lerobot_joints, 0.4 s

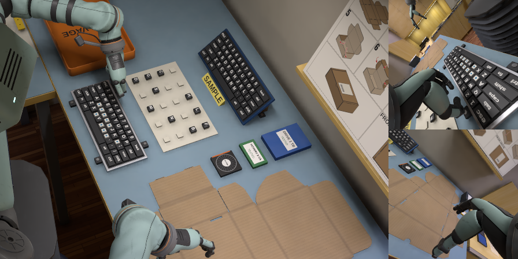R joints 71 96 -38 138 -132 92 -140, 445 -260 202, 0 0 -100, 100 0 0, 81, tips 13 -10 103, 18 89 104, 3 90 105. L joints 18 77 -8 111 130 -82 -34, 420 323 36, 0 0 -100, -18 98 0, 12, tips 14 -22 90, 14 -56 92, 5 -36 61. Torso joints 161. Base. Camera 238 -795 1393, 21 56 -80, 96 -26 7
{"right_j1.pos": 70.6, "right_j2.pos": 96.1, "right_j3.pos": -37.8, "right_j4.pos": 138.4, "right_j5.pos": -131.8, "right_j6.pos": 92.1, "right_j7.pos": -140.4, "right_grip.pos": 100, "right_thumb_x.pos": 12.6, "right_thumb_y.pos": -10.3, "right_thumb_z.pos": 103.3, "right_index_x.pos": 17.8, "right_index_y.pos": 89.0, "right_index_z.pos": 104.3, "right_middle_x.pos": 3.4, "right_middle_y.pos": 89.6, "right_middle_z.pos": 105.3, "left_j1.pos": 18.3, "left_j2.pos": 77.5, "left_j3.pos": -8.2, "left_j4.pos": 111.0, "left_j5.pos": 130.5, "left_j6.pos": -81.7, "left_j7.pos": -34.5, "left_grip.pos": 15, "left_thumb_x.pos": 14.0, "left_thumb_y.pos": -21.9, "left_thumb_z.pos": 90.2, "left_index_x.pos": 14.4, "left_index_y.pos": -56.3, "left_index_z.pos": 91.8, "left_middle_x.pos": 5.0, "left_middle_y.pos": -36.2, "left_middle_z.pos": 60.7, "t1.pos": 161.1, "forward.pos": 0.0, "left.pos": 0.0, "turn_left.pos": 0.0}

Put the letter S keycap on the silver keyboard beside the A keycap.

{"right_j1.pos": 70.6, "right_j2.pos": 96.2, "right_j3.pos": -37.7, "right_j4.pos": 138.5, "right_j5.pos": -131.6, "right_j6.pos": 92.0, "right_j7.pos": -140.4, "right_grip.pos": 100, "right_thumb_x.pos": 12.6, "right_thumb_y.pos": -10.3, "right_thumb_z.pos": 103.3, "right_index_x.pos": 17.8, "right_index_y.pos": 89.0, "right_index_z.pos": 104.3, "right_middle_x.pos": 3.4, "right_middle_y.pos": 89.6, "right_middle_z.pos": 105.3, "left_j1.pos": 38.0, "left_j2.pos": 69.2, "left_j3.pos": -20.0, "left_j4.pos": 93.9, "left_j5.pos": 130.3, "left_j6.pos": -89.8, "left_j7.pos": -34.4, "left_grip.pos": 15, "left_thumb_x.pos": 14.1, "left_thumb_y.pos": -21.8, "left_thumb_z.pos": 90.1, "left_index_x.pos": 14.2, "left_index_y.pos": -55.9, "left_index_z.pos": 91.7, "left_middle_x.pos": 5.0, "left_middle_y.pos": -36.3, "left_middle_z.pos": 61.7, "t1.pos": 161.1, "forward.pos": 0.0, "left.pos": -0.1, "turn_left.pos": 0.0}
